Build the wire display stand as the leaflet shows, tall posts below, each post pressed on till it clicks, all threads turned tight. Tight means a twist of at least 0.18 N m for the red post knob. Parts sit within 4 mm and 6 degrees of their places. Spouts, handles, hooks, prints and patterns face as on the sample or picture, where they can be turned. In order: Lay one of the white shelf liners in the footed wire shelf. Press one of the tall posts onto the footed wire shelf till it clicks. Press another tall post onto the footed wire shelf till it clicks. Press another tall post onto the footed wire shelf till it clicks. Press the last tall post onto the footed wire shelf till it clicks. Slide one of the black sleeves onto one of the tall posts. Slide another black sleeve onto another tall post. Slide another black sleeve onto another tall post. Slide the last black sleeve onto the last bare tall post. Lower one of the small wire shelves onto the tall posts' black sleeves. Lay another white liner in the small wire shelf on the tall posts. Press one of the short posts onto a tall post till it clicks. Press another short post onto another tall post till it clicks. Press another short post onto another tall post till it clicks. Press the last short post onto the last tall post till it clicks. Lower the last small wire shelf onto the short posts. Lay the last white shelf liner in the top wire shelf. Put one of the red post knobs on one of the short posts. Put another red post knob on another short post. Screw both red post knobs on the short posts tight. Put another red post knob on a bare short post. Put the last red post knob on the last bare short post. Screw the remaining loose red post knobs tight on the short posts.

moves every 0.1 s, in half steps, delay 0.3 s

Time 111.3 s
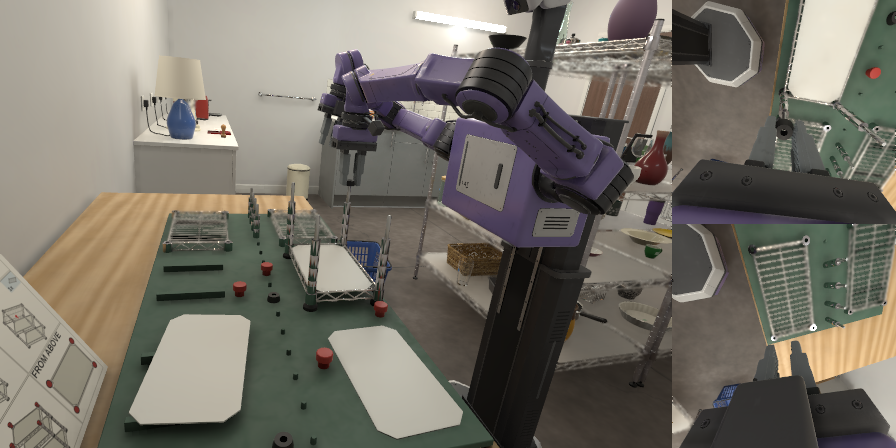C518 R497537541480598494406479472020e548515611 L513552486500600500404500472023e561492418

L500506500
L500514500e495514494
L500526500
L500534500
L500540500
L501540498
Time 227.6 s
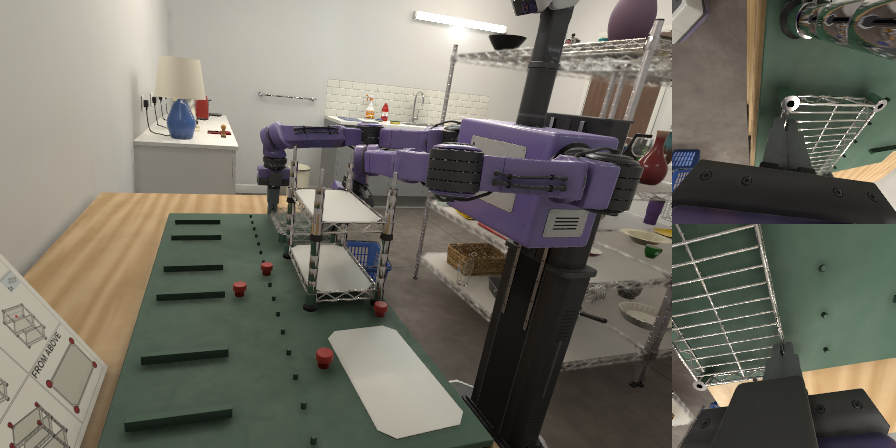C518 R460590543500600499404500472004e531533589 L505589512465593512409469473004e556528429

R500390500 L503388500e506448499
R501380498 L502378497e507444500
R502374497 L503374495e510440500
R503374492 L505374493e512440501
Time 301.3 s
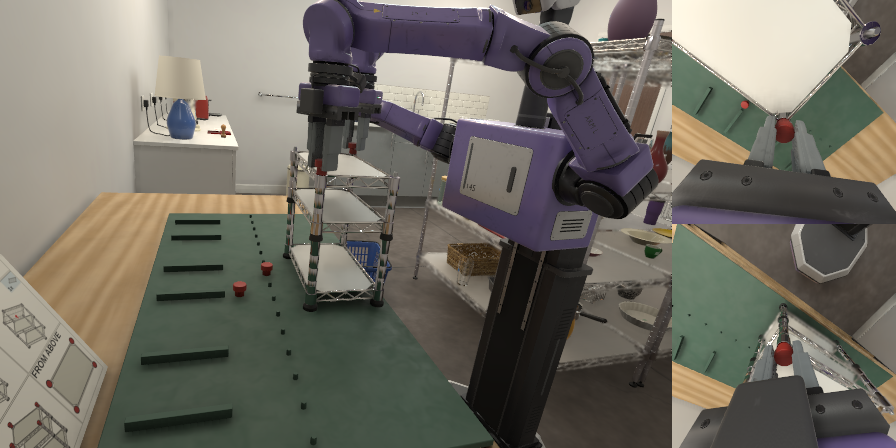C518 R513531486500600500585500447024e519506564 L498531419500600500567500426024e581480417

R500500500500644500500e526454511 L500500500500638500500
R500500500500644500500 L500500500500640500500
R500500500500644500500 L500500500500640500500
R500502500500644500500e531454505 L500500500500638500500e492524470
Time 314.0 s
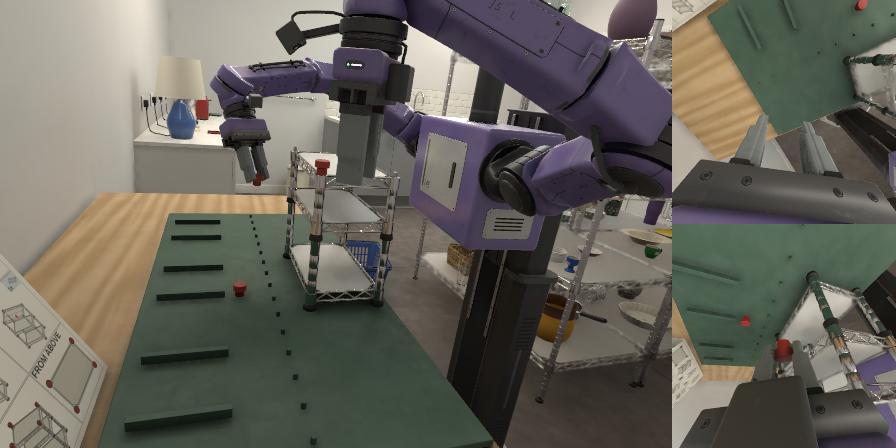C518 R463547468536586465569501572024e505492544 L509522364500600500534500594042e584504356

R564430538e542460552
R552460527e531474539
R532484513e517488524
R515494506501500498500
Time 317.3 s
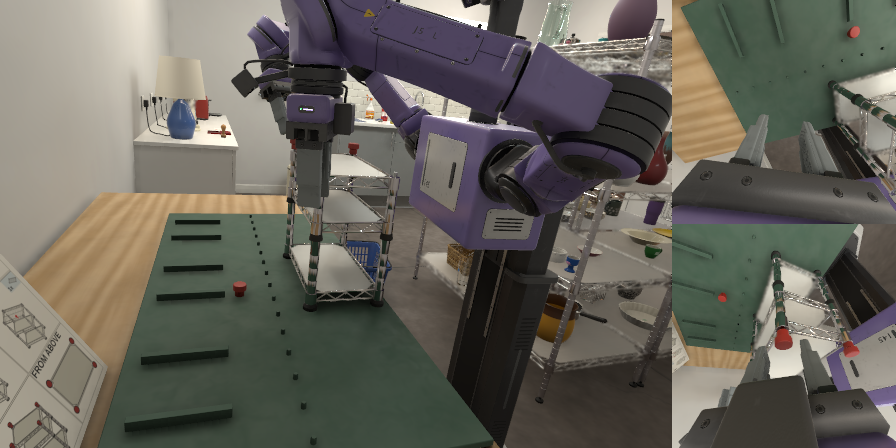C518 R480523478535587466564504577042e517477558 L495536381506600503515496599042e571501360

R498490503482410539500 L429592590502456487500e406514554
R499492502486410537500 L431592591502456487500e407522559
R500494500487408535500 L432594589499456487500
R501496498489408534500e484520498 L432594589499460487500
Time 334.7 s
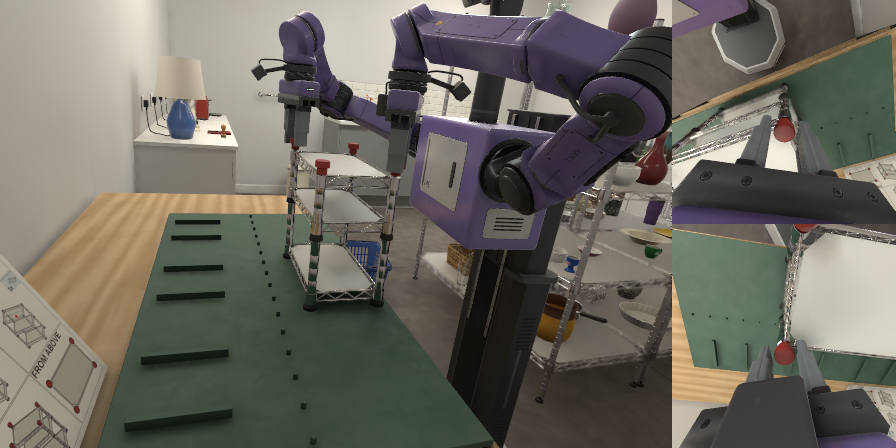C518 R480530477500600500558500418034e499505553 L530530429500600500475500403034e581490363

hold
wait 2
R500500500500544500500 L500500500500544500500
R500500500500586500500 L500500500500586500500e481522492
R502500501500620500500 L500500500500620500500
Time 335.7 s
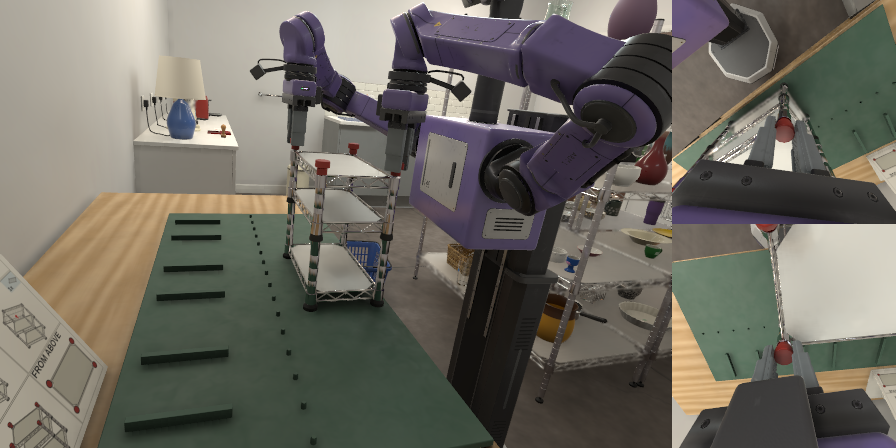C518 R480530477500600500526500404024e501500554 L530530429500600500443500418024e578492362

R500502500500638500500e532450500 L500500500500638500500
R500502500500638500500 L500500500500638500500
R501502498500636500500e533452494 L500500500500638500500
R501502498500636500500 L500500500500638500500
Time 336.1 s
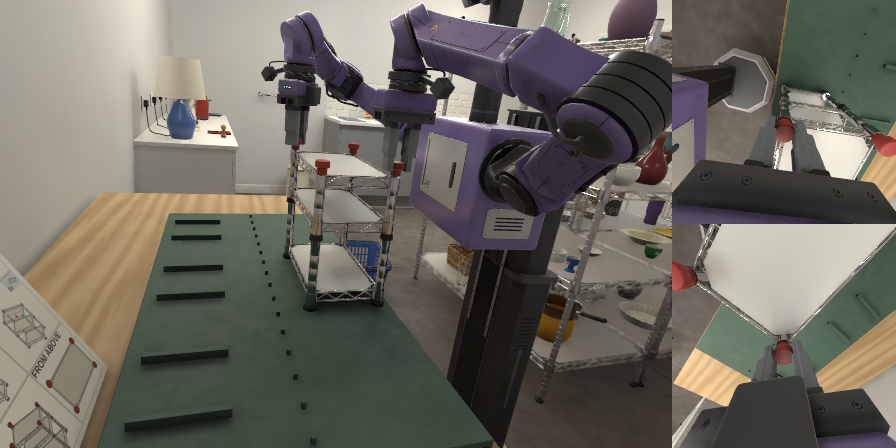C518 R480530477500600500452500412024e505492555 L530530429500600500402500482024e574497361

R501502498500636500500e537452489 L500500500500638500500e471532496
R501502498500636500500 L499500502500640500500
R501502498500636500500e540454484 L499500502500640500500
R500502500500638500500 L499500502500638500500
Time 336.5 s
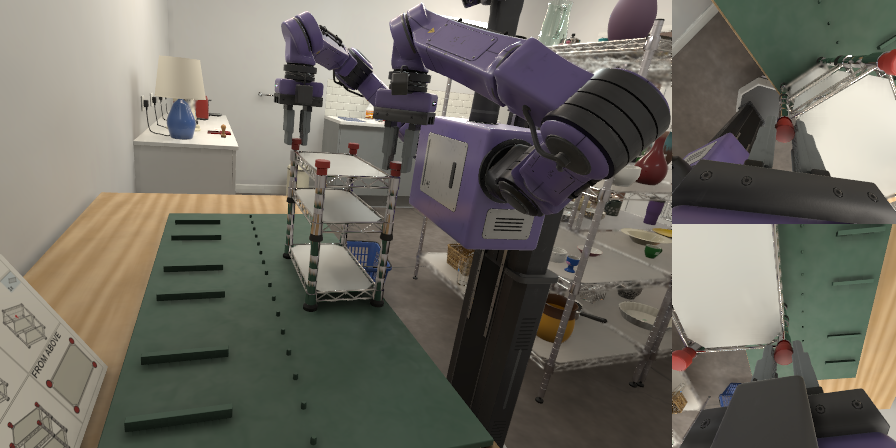C518 R480530477500600500404500471024e511483555 L530530429500600500417500556024e570501360

R498502499500638500500e543458477 L499500502500638500500e469534503
R498502499500636500500 L499500502500638500500e476526503
R498502499500636500500 L499500502500638500500e483518503
R498502499500636500500 L499500502500638500500e494506501
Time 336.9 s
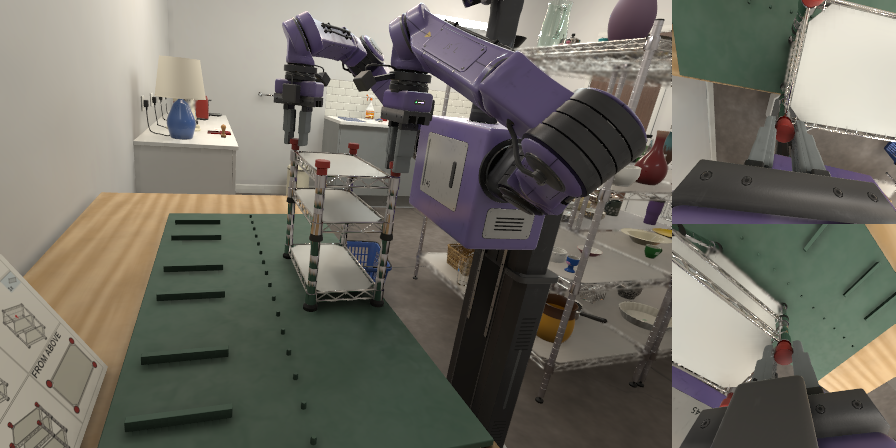C518 R481530477500600500411500546024e518475552 L530530429500600500481500598024e566507360

R498502499500636500500 L499500502498638499500e496504499
R498502499500636500500 L499500502498640499500e497500500
R498502499500630500510 L499500502498632499510e497500500
R498502499500594500500 L499500502500596500500
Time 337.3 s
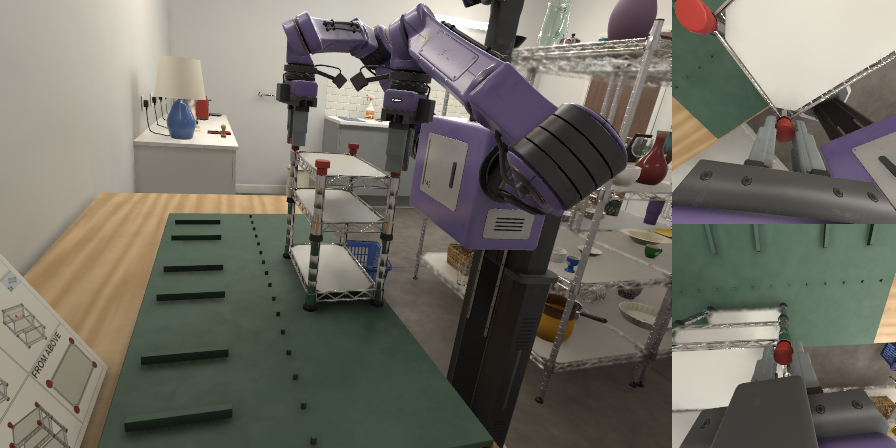C518 R481530477500600500468500595024e525469548 L530530429499600500555500583024e563510360

R497500500500552500500
hold
R502498501500498500500 L500500500500498500500
R502500501500456500500 L502500501500458500500
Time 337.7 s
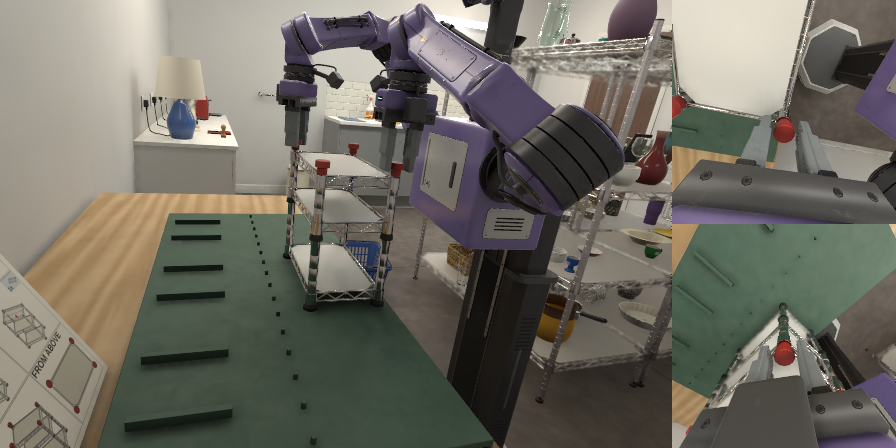C518 R480530477500600500538500593034e533464541 L530530429500600500597500526034e562510360

R502500501500412500500 L500500500500414500500
R500500500500378500500e455526539 L500500500500380500500
R500500500500364500500 L500500500500366500500
R500500500499360502500 L500500500500360500500
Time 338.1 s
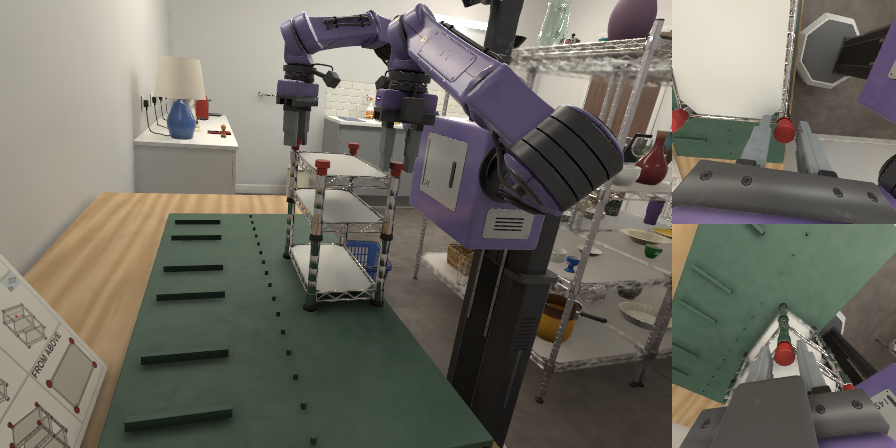C518 R480530477500600500540500591034e533464541 L530530429500600500597500523034e563510360

R500500500499358502500e446542538 L500498500500360500500
R500500500500358500500 L500498500500360500500
R499500502500358500500 L500498500500360500500e524472504
R499500502500358500500 L500500500500360500500
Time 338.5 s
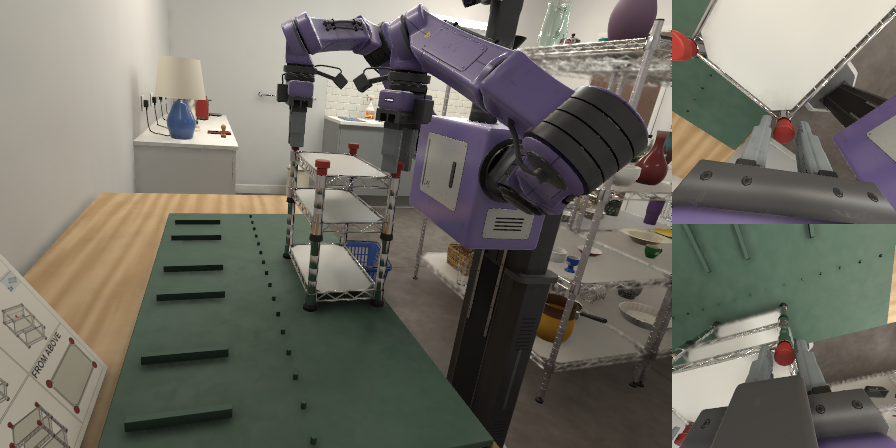C518 R481530477500600500470500596034e526468547 L530530429500600500559500580034e567505360

R500500500500358500500e452550523 L500500500500360500500
R500500500500358500500 L500500500499360502500
R500500500500358500500 L502500501499358502500
R500500500500358500500e459554510 L502500501500358500500e524474507
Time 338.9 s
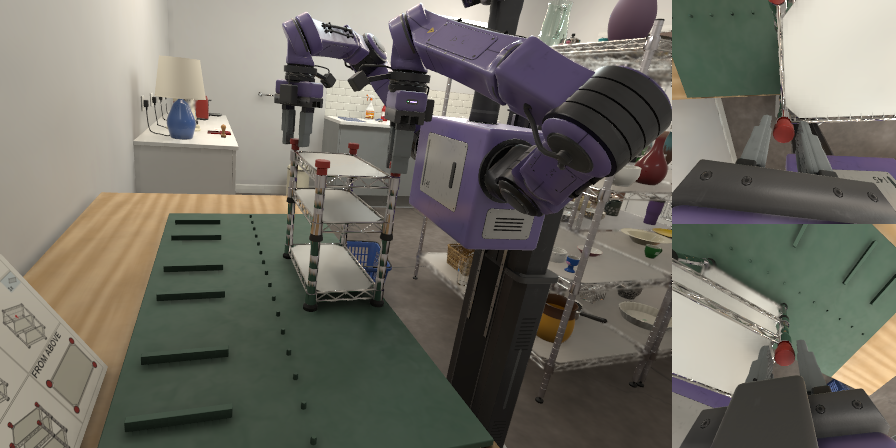C518 R480530477500600500411500545034e518476552 L530530429500600500484500599034e572500360

R499498502500358500500 L500500500500360500500
R500500500500358500500 L500500500500360500500
R500500500500358500500e464556502 L500498500500360500500
R500500500500356500500 L500498500500360500500e517482507
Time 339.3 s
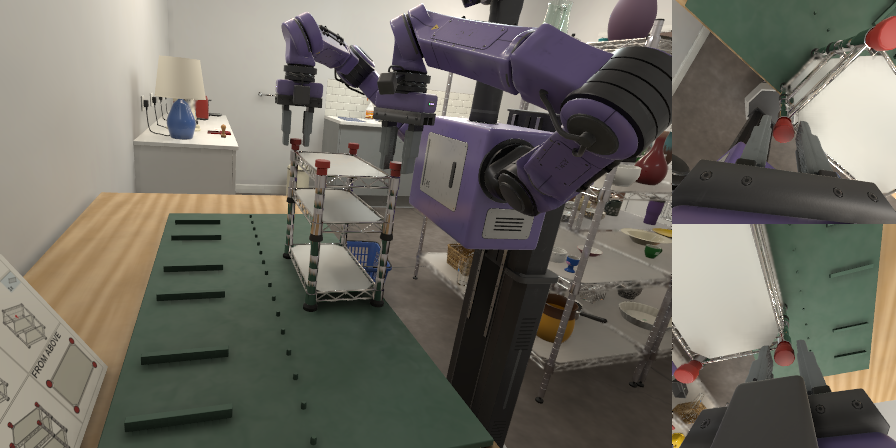C518 R481530477500600500406500466034e511484555 L530530429500600500418500557034e576495362

R499500502500356500500 L500498500500360500500e508492503
R497500500500358500500 L500500500500358500500e502498501
R498500499500358500500 L500500500500358500500e502498501
R500500500500358500500 L500500500500358500500e502500501
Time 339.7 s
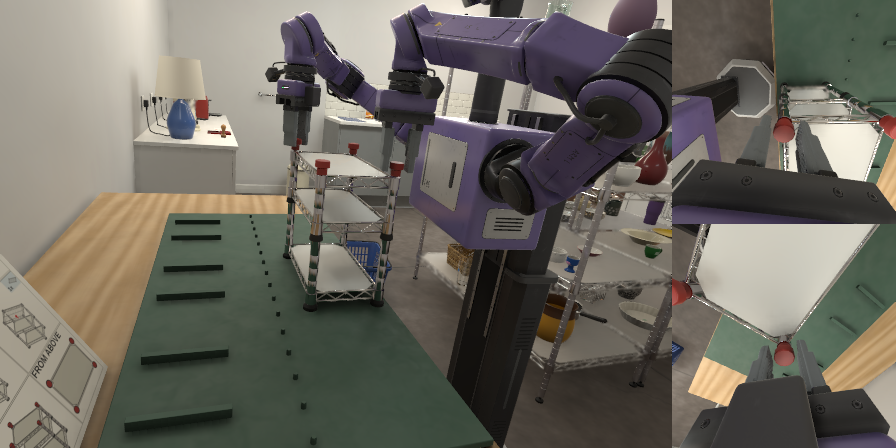C518 R481530477500600500459500409034e505493555 L530530429500600500402500482034e580490363

R500500500500366500500e484540491 L500500500500366500500e502500501
R500500500500402500500 L500500500500404500500
R500500500 L500500500500446500500
hold
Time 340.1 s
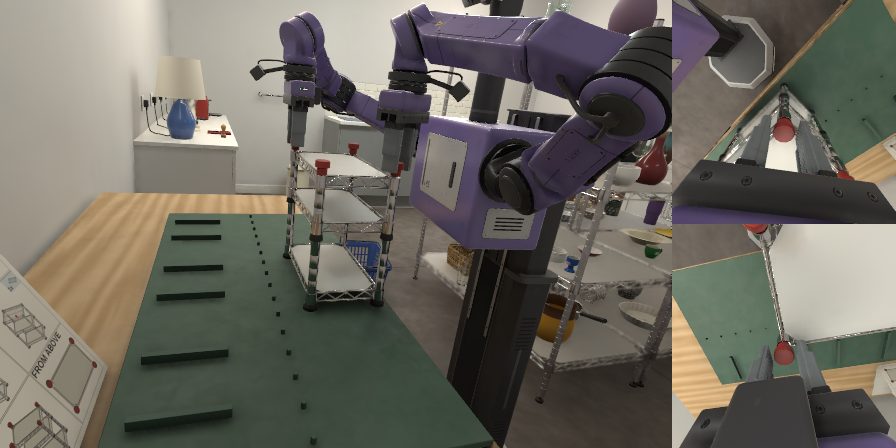C518 R480530477500600500538500408034e500502554 L530530429500600500444500417034e581490363

R502500501500494500466 L500500500500494500466
hold
R500500500
hold
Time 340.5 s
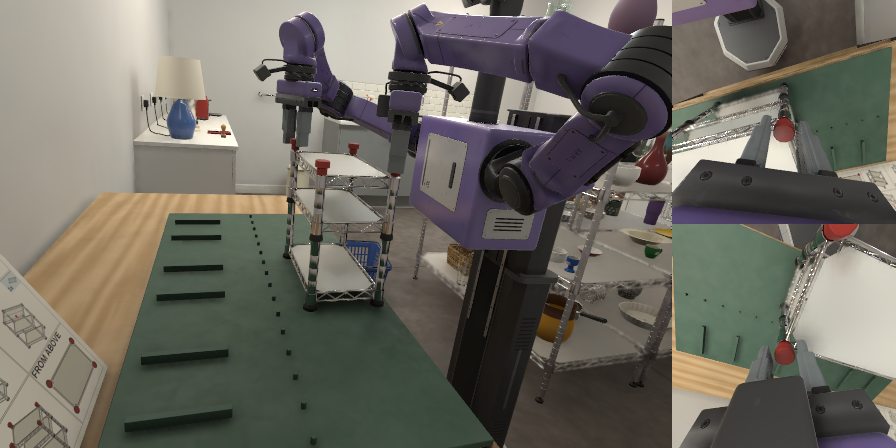C518 R480530477500600500573500432034e499505553 L530530429500600500483500401034e581490364

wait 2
R500500500500546500500 L500500500500544500500
R500500500500590500500 L500500500500588500500e480522491
R500500500500624500500 L500500500500622500500
R500500500500638500500e527444514 L500500500500636500500
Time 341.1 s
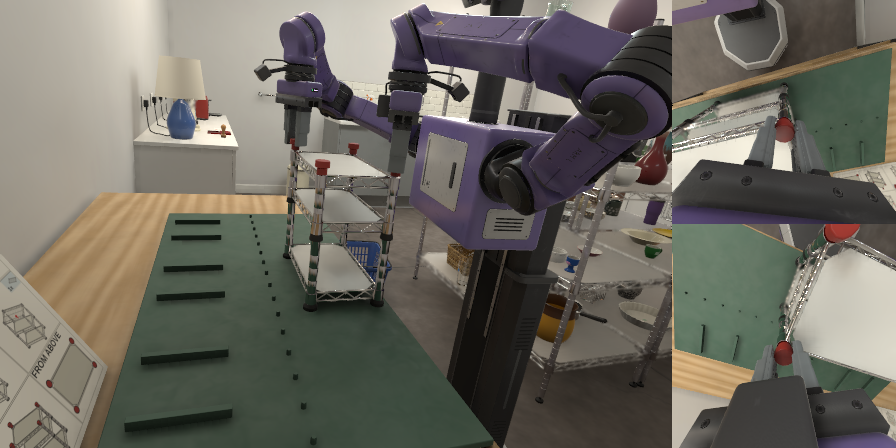C518 R480530477500600500574500432024e499505553 L530530429500600500484500401024e581490364

R500500500500642500500 L500500500500640500500
R500500500500642500500e530446506 L500500500500640500500e471530492
R500500500500642500500 L500500500500640500500
R500500500500642500500e532448500 L500500500500640500500
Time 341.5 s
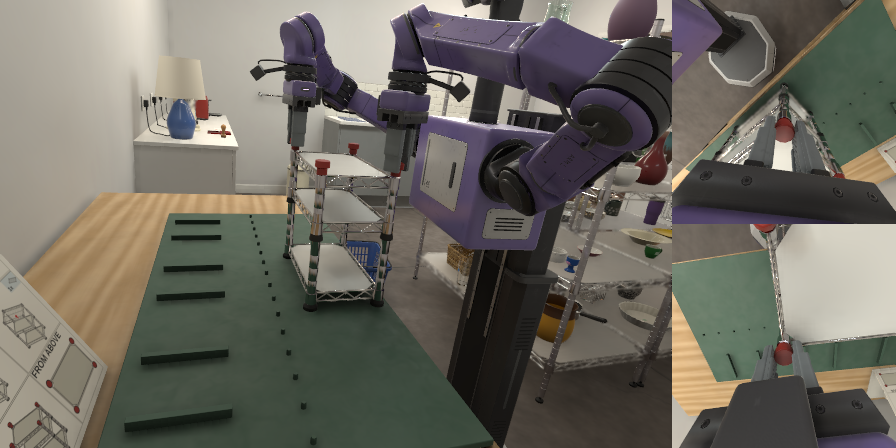C518 R480530477500600500524500403024e502498554 L530530429500600500433500426024e578493362

R500500500500642500500 L500500500500640500500
R500500500500642500500e535450495 L500500500500640500500e472530495
R500502500500644500500 L500500500500640500500
R500502500500644500500 L500500500500640500500
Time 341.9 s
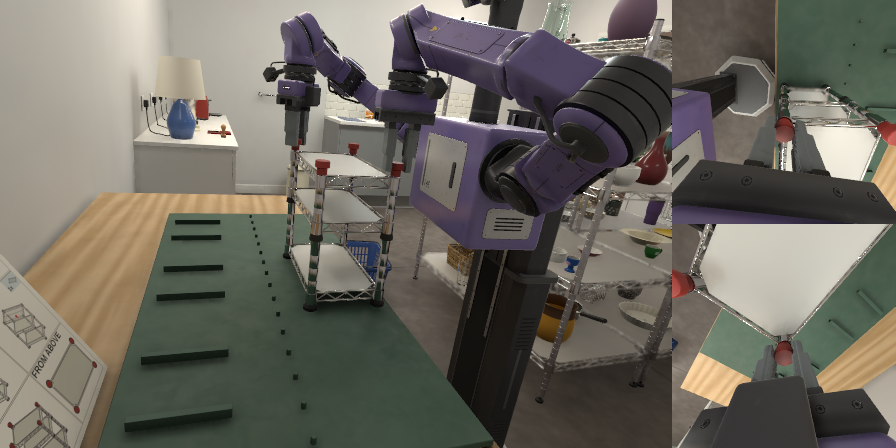C518 R480530477500600500447500415024e507489555 L530530429500600500400500495024e573498361

R500502500500642500500e543452484 L500500500500640500500e471532499
R500502500502642501500 L500500500500640500500
R500502500502642501500e543456477 L499500502500640500500
R500502500500642500500 L499500502500640500500
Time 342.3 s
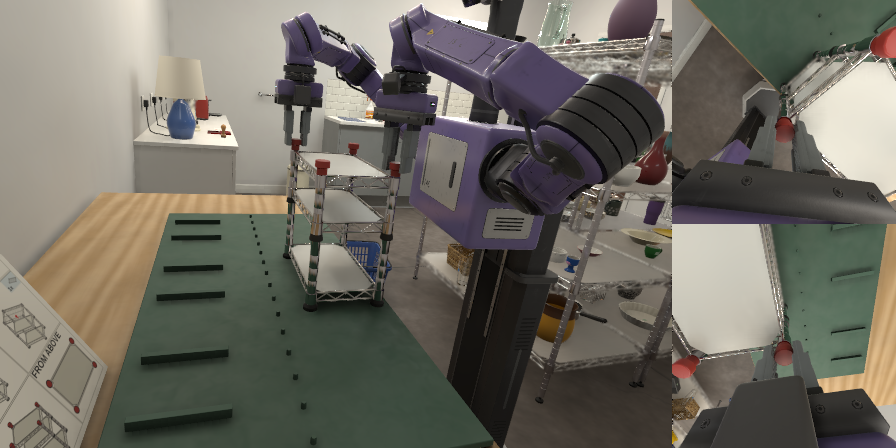C518 R480530477500600500402500480024e513480554 L530530429500600500426500568024e569503360

R500502500500642500500 L499500502500640500500
R500502500500642500500e551460465 L499500502500642500500e482520502
R500502500500644500500 L499500502500642500500e489512502
R500502500500644500500 L499500502500640500500e497504500
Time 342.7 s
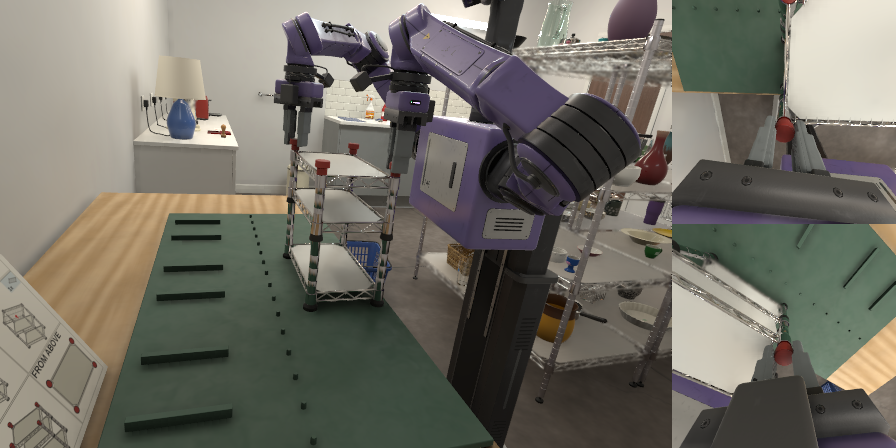C518 R481530477500600500418500557024e521473551 L530530429500600500497500600024e565508360

R500502500500642500500 L499500502500640500500e500500500
R500502500500634500510 L499500502500632500510e499500502
R500502500500598500500 L499500502500596500500
L499500502500554500500
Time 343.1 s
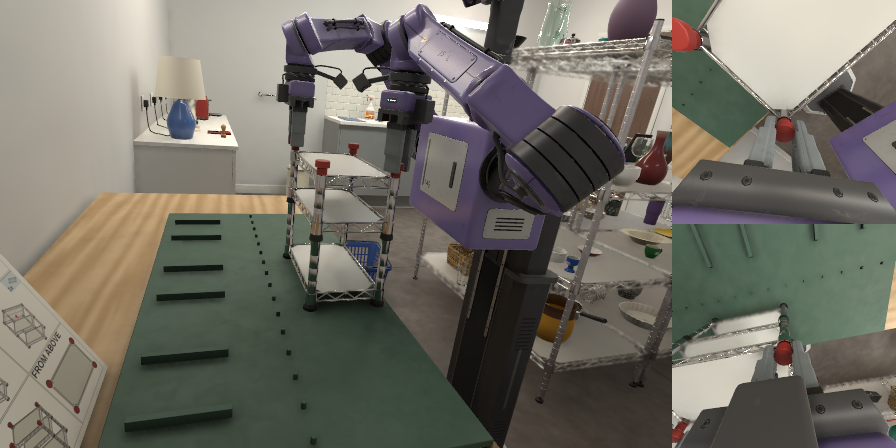C518 R481530477500600500484500599024e529466545 L530530429500600500569500572024e563511360

R499498502500522500500
R500498500500498500500 L500500500500500500500
R500500500500456500500 L500500500500458500500
R500500500500412500500 L500500500500414500500
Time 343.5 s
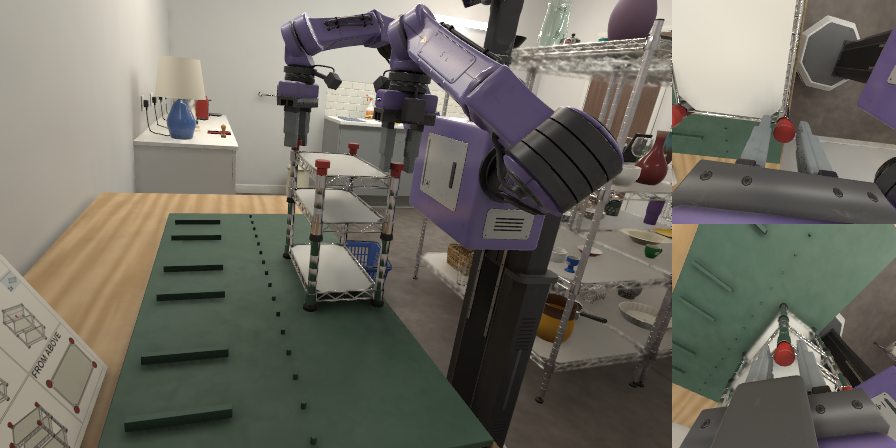C518 R481531477500600500543500590034e536463539 L530530429500600500598500521034e562511360

R500500500500378500500e451524541 L500500500500380500500
R499500502500364500500 L500500500500364500500
R499500502500358500500 L502500501500360500500
R499500502500358500500e445538540 L500500500500360500500
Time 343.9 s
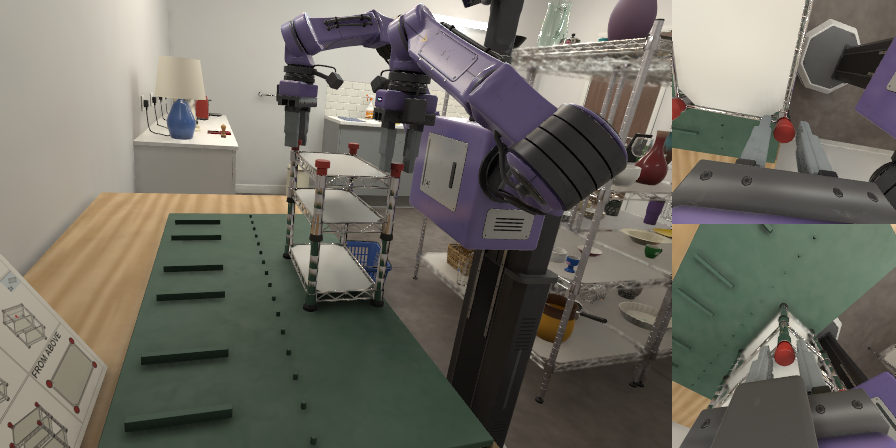C518 R481530477500600500527500596034e534464540 L530531429500600500593500537034e564509360

R500498500500358500500 L500500500500360500500
R500498500500358500500 L500498500500360500500
R500500500500358500500e450546529 L500498500500358500500e524472504
R500500500500358500500 L500498500500358500500
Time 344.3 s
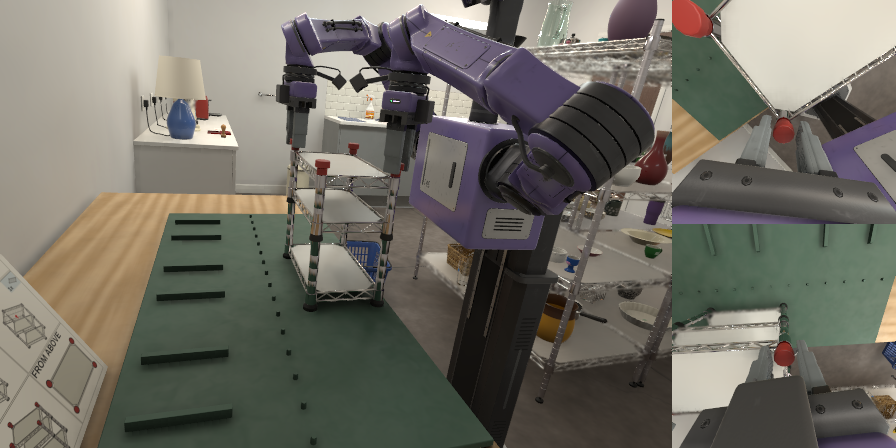C518 R481531477500600500451500587034e526469547 L530531429500600500541500591034e569504360

R500500500500358500500 L500500500500358500500
R500500500500358500500e455552519 L500500500500360500500
R500500500500358500500 L500500500500360500500
R499500502500356500500 L500500500500360500500e525472510
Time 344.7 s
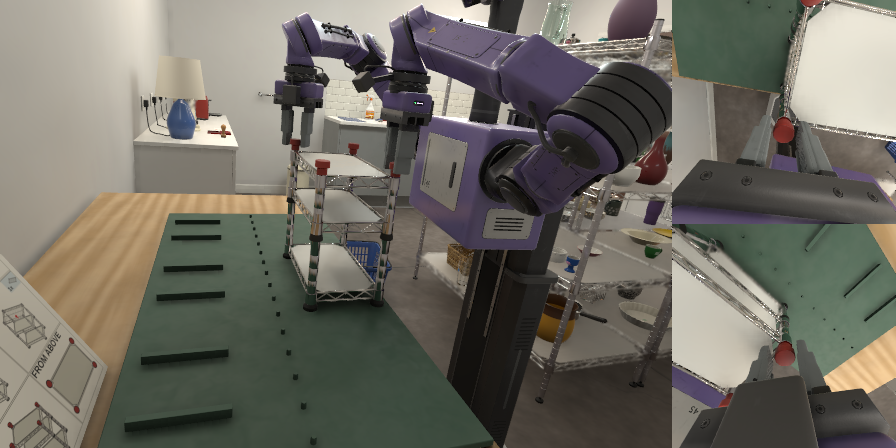C518 R481530477500600500403500525034e517476552 L530530429500600500463500593034e573499361

R499500502500356500500 L500500500500358500500
R500500500500358500500e462556505 L500500500500358500500e524472512
R500500500500358500500 L500500500500358500500e516480509
R500500500500358500500 L502500501500360500500e507492505
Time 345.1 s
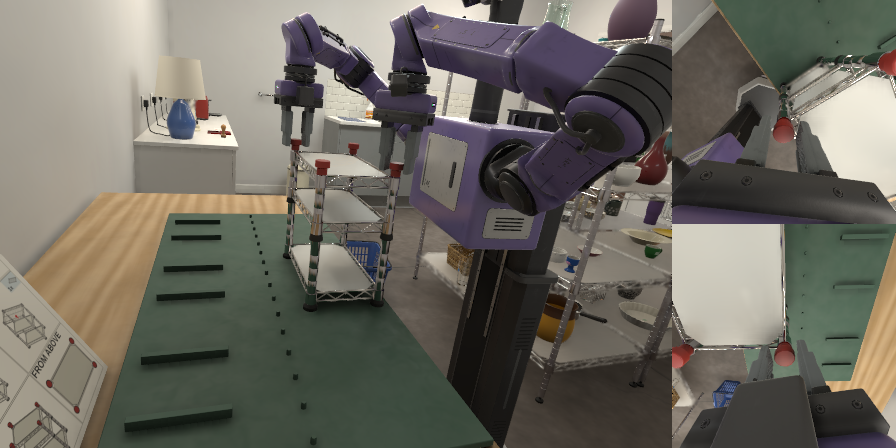C518 R481530477500600500415500447034e510484555 L530531429500600500408500539034e577494362

R499500502500358500500 L500500500500360500500e503496502
R500500500500358500500 L500500500500360500500e502498501
R500500500500358500500 L500498500500358500500e500500500
R500500500500364500500 L502500501500366500500e500500500
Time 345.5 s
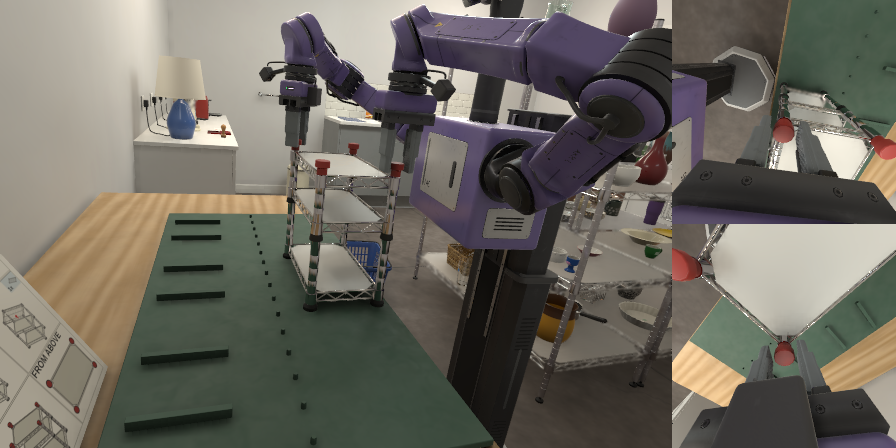C518 R481530477500600500479500402034e504493555 L530531429500600500408500461034e580490363

R500500500500402500500 L502500501500402500500
R498500499500446500500 L500500500
R500500500
R500500500500494500466 L500498500500494500466
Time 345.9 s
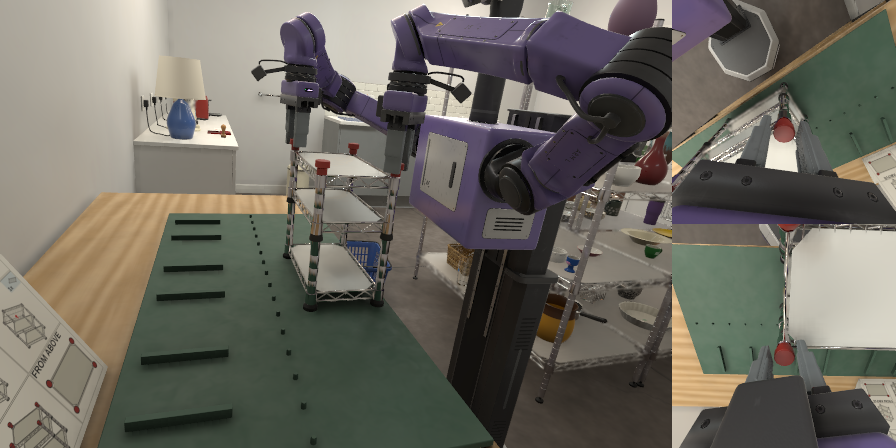C518 R481530477500600500556500417034e500502554 L530531429500600500463500407034e581490363

hold
hold
hold
hold
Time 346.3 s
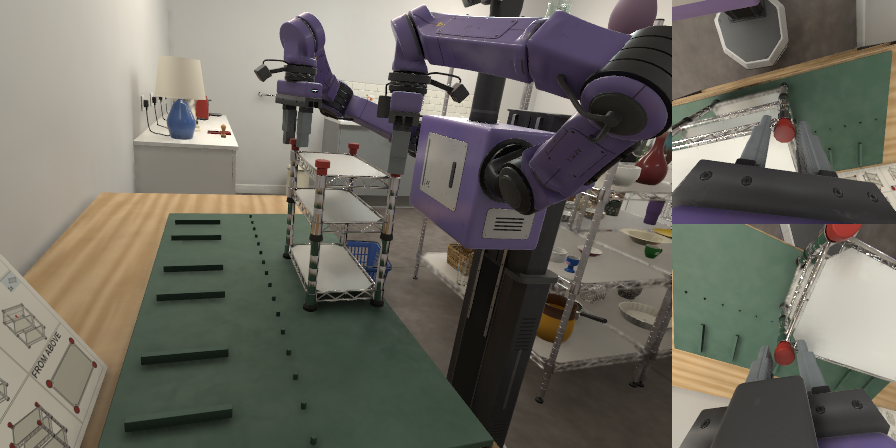C518 R480530477500600500574500433034e499505553 L530531429500600500486500401025e581490363

hold
R500500500500546500500 L500500500500544500500
R500500500500590500500 L500500500500590500500e480522491
R500502500500626500500e520452509 L500500500501624498500
R500502500500638500500 L500500500501636498500
R500502500500642500500 L500500500500640500500
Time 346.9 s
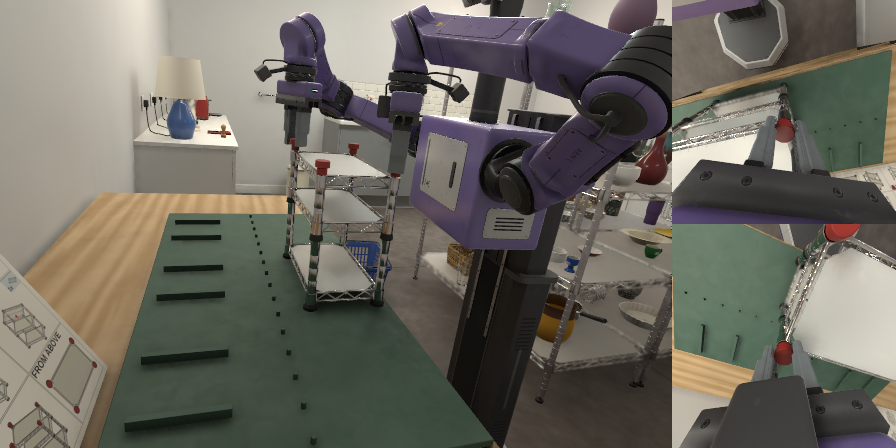C518 R480530477500600500571500429024e499504553 L530531429500600500482500402024e581490363

R500502500500642500500e530446506 L500500500500640500500e474530492
R500502500500644500500 L500500500500642500500
R500502500500644500500e532450500 L500500500500640500500
R500502500500644500500 L500500500500642500500
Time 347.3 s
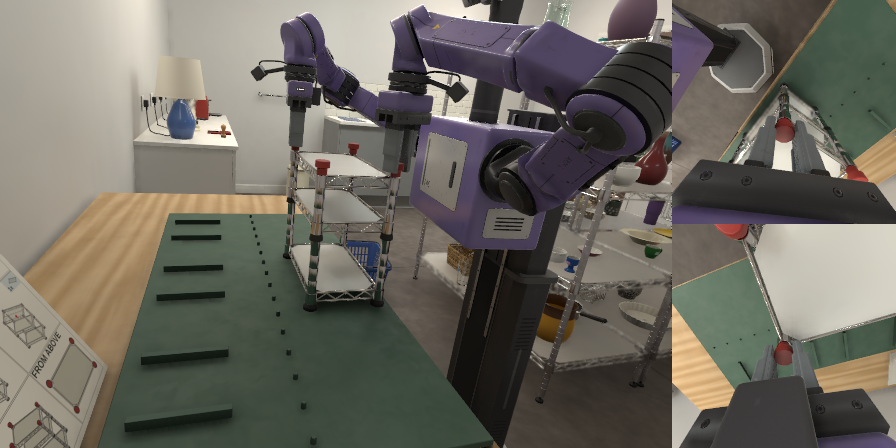C518 R480530477500600500505500400024e503496555 L530531429500600500421500439024e577495362

R500502500500642500500 L500500500500642500500e472532495
R500502500500642500500 L500500500500642500500
R500502500500642500500e540450489 L500500500500640500500
R500502500500644500500 L500500500500640500500
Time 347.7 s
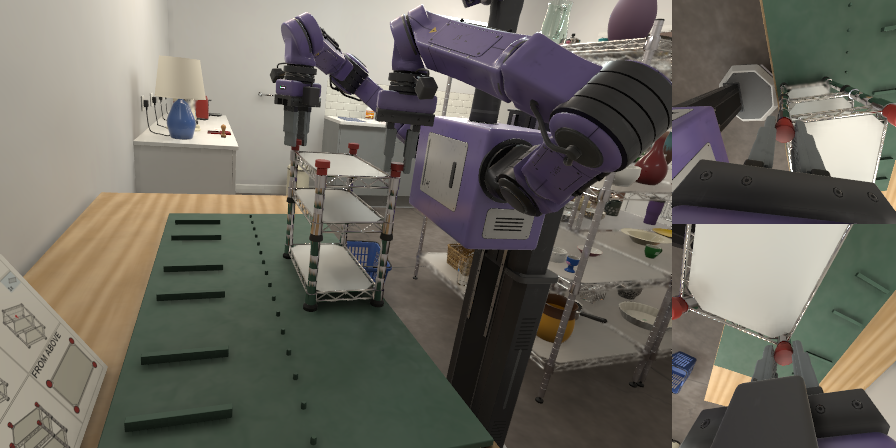C518 R480530477500600500431500428024e508487555 L530531429500600500401500514024e573499360

R500502500500644500500e543454481 L499500502498642499500e470532501
R500502500500644500500 L499500502498642499500
R500502500500644500500 L499500502498642499500
R500502500500642500500e549458469 L499500502500642500500
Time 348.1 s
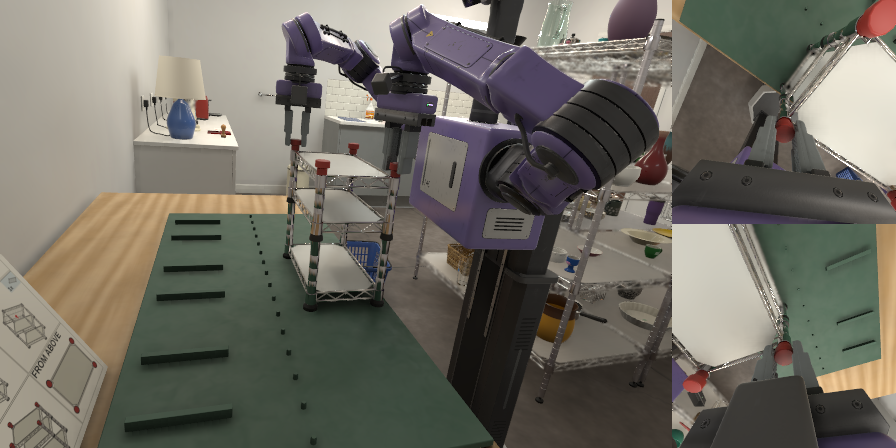C518 R480530477500600500400500500024e515478553 L530531429500600500441500580024e568504360

R500502500500642500500 L499500502500642500500e484518501
R500502500500642500500 L499500502500640500500e494506501
R500502500500644500500 L499500502500640500500e497504500
R500502500500644500500 L499500502500640500500e497504500
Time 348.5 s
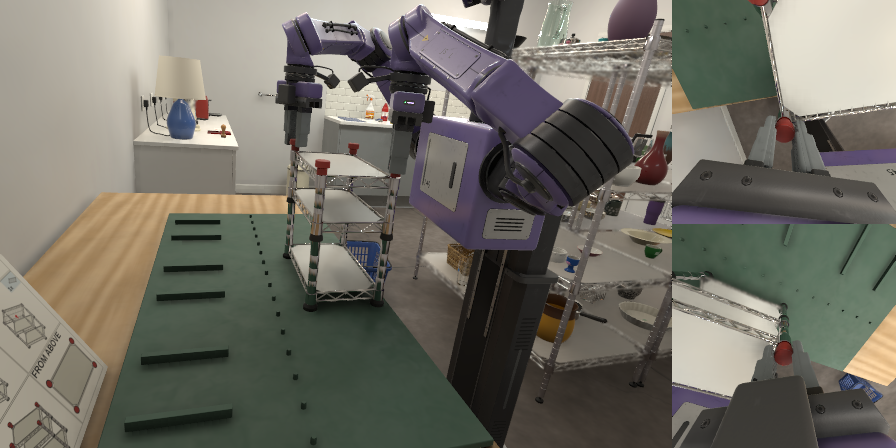C518 R481530477500600500431500573024e523471549 L530531429500600500517500599024e564509360

R500502500500636500510 L499500502500634500510e497504500
R500502500500598500500 L499500502500598500500
R497502500500554500500
L499500502500522500500
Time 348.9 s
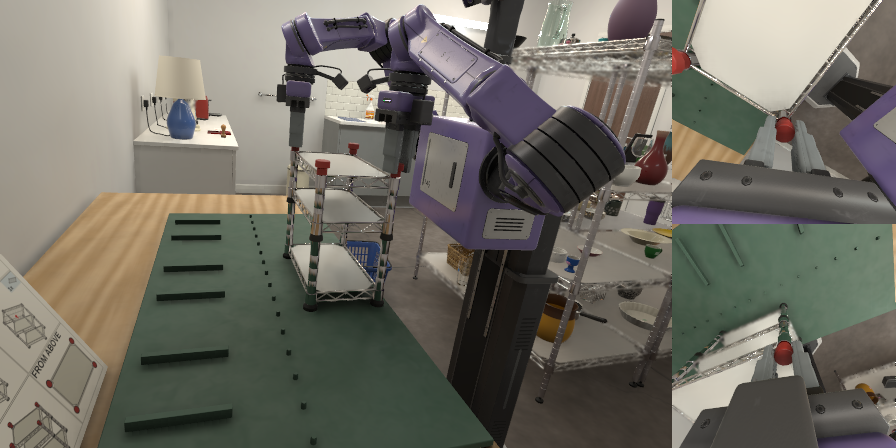C518 R481530477500600500505500600024e532465543 L530531429499600500582501557024e563511360

R499500502500506500500
hold
R500498500500492500500 L499500502500492500500
R500500500500456500500 L500500500500456500500
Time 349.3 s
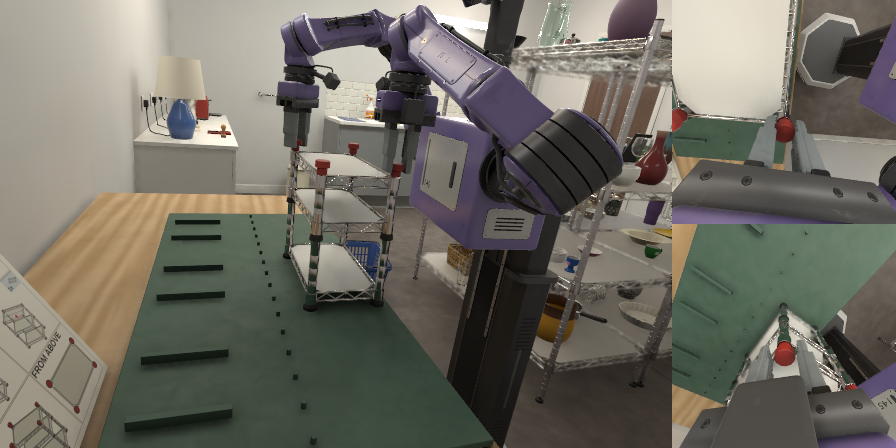C518 R480531477500600500546500589034e536463538 L530531429499600500598501519024e562511360

R500500500500412500500 L500500500500414500500
R502500501500378500500e453524543 L500500500500380500500
R502500501500364500500 L502500501500366500500
R499498502500360500500 L502500501500360500500
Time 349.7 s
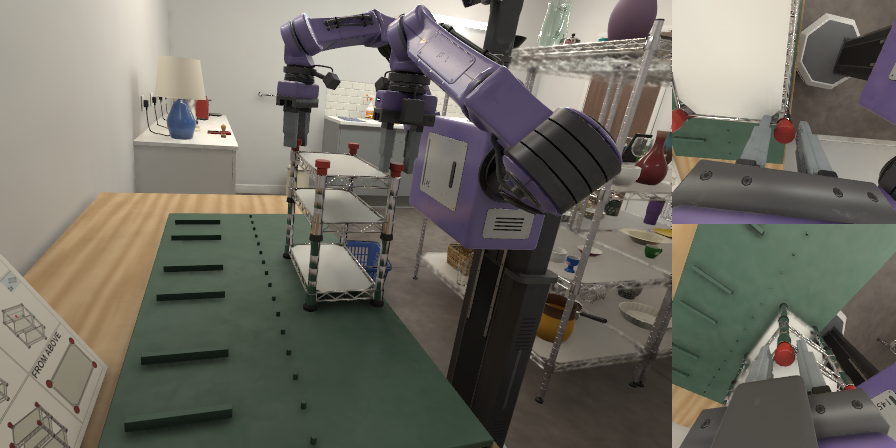C518 R480531477500600500541500591034e536463539 L530531429499600500597501524034e563511360

R500498500500358500500e445538540 L500498500500360500500
R500498500500358500500 L500498500500360500500
R500500500500358500500 L500500500500360500500
R499500502500358500500e449546530 L500500500500360500500e524474504
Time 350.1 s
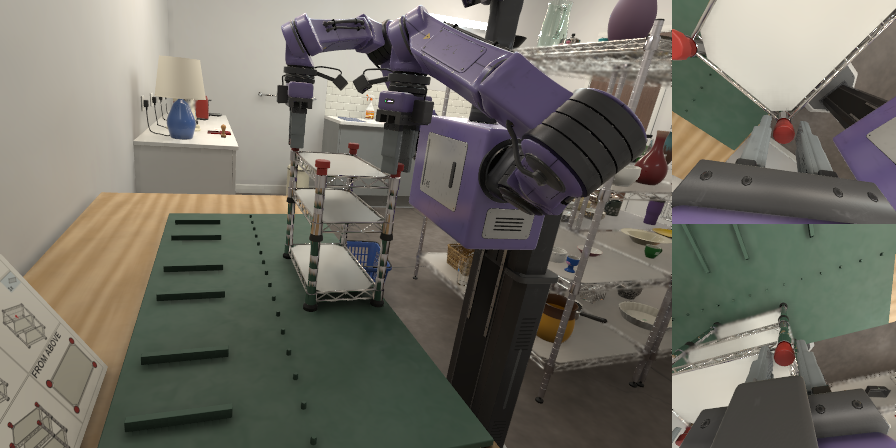C518 R481531477500600500471500596034e528467545 L530531429500600500559500581034e567505360

R499500502500358500500 L500500500500358500500
R500500500500358500500 L500500500500358500500
R498500499500358500500e456552518 L500500500500360500500
R500500500500358500500 L500498500500360500500
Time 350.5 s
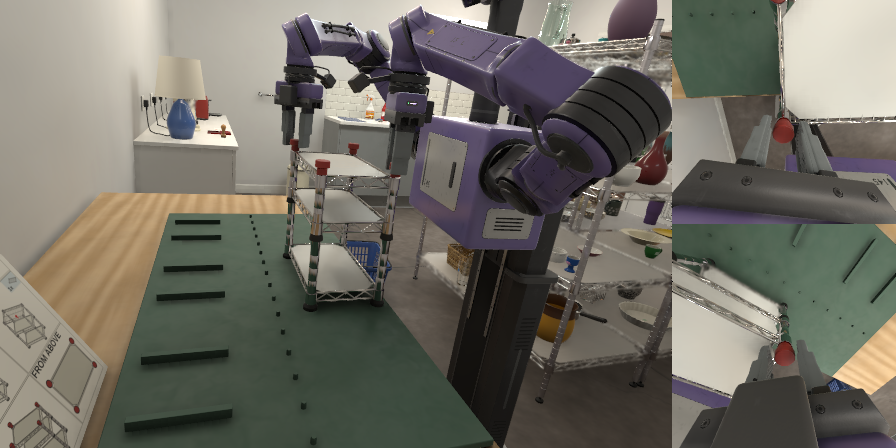C518 R481531477500600500411500546034e520474551 L530531429500600500483500599034e572500360

R500500500500358500500 L500498500500360500500e524474507
R499500502500358500500 L500498500500360500500
R500500500500358500500e462556505 L500500500500360500500
R500500500500358500500 L500500500500358500500e520478509
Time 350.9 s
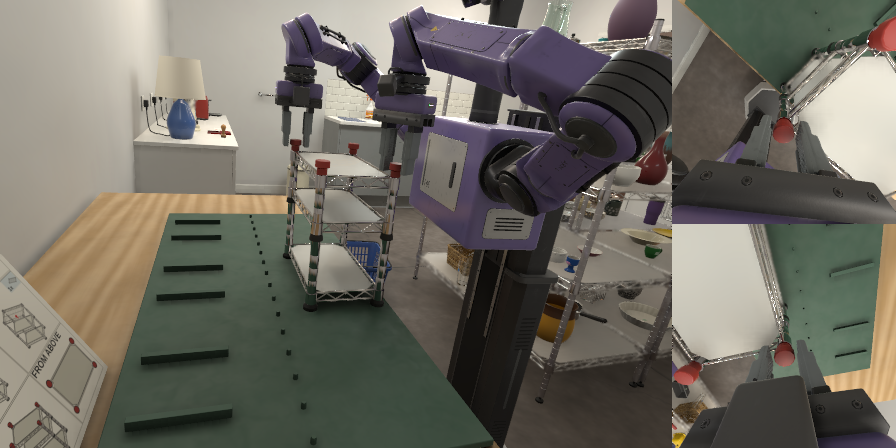C518 R481531477500600500406500467034e512482554 L530531429501600500418500557034e576495361

R500500500500358500500 L500500500500358500500e513486506
R500500500500358500500 L500500500500360500500e504494505
R500500500500358500500 L500500500500360500500e502498501
R500500500500358500500 L500500500500360500500e500500500
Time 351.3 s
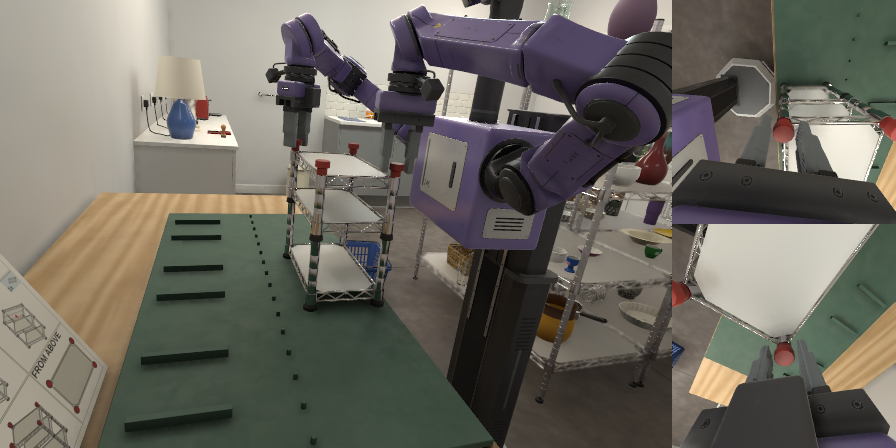C518 R481531477500600500458500409034e506491555 L530531429500600501402500481034e580491363

R500500500500366500500 L500500500500366500500e503496502
R500502500500402500500 L502500501500402500500
hold
hold
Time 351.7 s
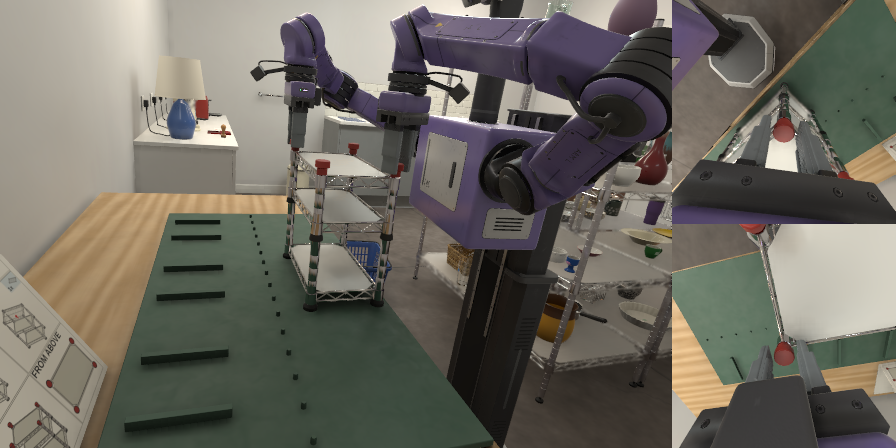C518 R481531477500600500537500407034e501500554 L530531429500600501445500417034e581490363

R500500500500494500466 L500500500500494500466
hold
hold
hold
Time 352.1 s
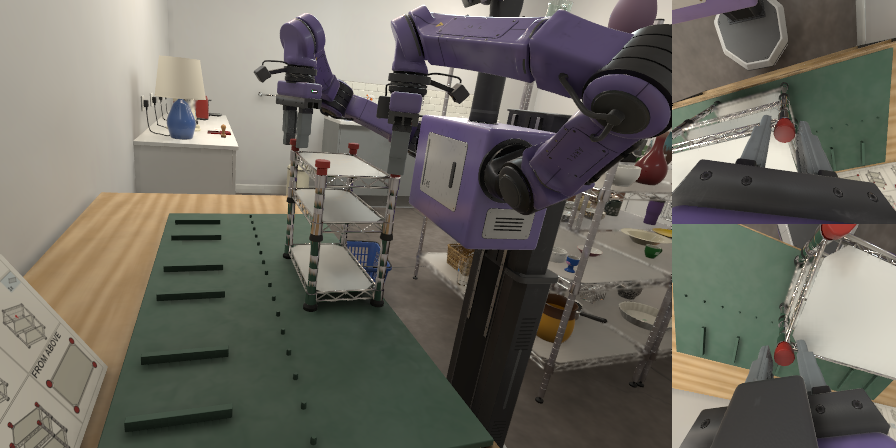C518 R480531477500600500572500431034e499505553 L530531429500600500484500401034e582489364

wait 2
R500500500500544500500 L500500500500544500500
R500500500500588500500e514464508 L500500500500588500500e480522491
R500500500500624500500 L500500500500622500500
R500500500500636500500e525448510 L500500500500634500500
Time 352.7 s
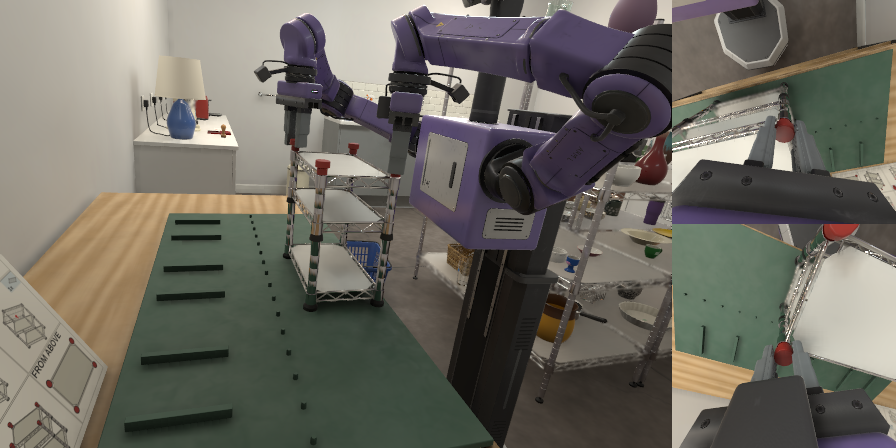C518 R481531477500600500572500430024e499505553 L530531429500600500484500401024e582489364

R500500500500640500500 L500500500500638500500
R500500500500640500500 L500500500500638500500e471530492
R500500500500640500500e530448502 L500500500500638500500
R500500500500640500500 L500500500500638500500
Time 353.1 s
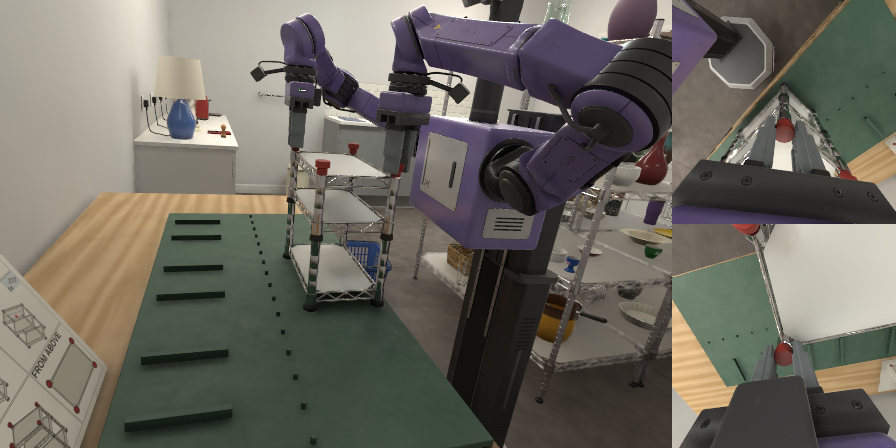C518 R480531477500600500514500401024e502498555 L530531429500600500427500431024e578493362

R500500500500642500500 L500500500500640500500
R500500500500642500500e536448494 L500500500500640500500e473528496
R500500500500642500500 L500500500500640500500
R500500500500640500500 L498500499500638500500
